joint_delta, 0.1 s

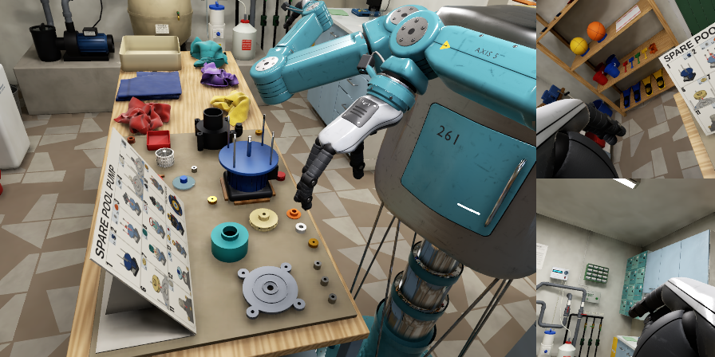R joints 60 34 102 125 -9 -44 -23, -94 -755 466, -13 -83 -54, -70 -31 65, 72, tips 15 -12 123, 16 106 124, 6 44 75. L joints 105 4 -89 107 66 -96 101, 406 -58 406, 0 0 -100, -100 0 0, 96, tips 15 12 123, 21 -106 124, 4 -106 125. Torso joints 436. Base. Camera 767 225 735, -52 -62 -59, -80 60 7

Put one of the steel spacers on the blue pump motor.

R447515459525465395307499t500500500i500500500m500499501 L499500499500499500500500 T501
